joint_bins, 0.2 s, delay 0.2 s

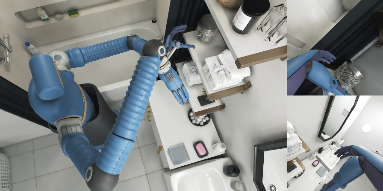R joints 154 34 -116 95 101 -113 123, 614 -232 1577, 24 5 -97, 24 -97 1, 116, tips 15 -27 139, 23 111 143, 6 111 143, -10 111 138. L joints 78 12 -50 105 -26 -116 138, 792 55 1493, 100 -1 2, -1 -100 3, 116, tips 14 26 139, 23 -111 142, 6 -111 142, -10 -111 137. Torso joints 430. Camera 396 -534 2419, 7 34 -94, 96 -27 -2

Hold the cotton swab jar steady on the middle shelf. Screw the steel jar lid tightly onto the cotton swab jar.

128 128 128 128 128 128 128 255 128 128 128 128 128 128 128 128 128 128 128 128 127 129 130 135 133 129 127 255 128 128 128 128 128 128 128 128 128 128 128 128 128
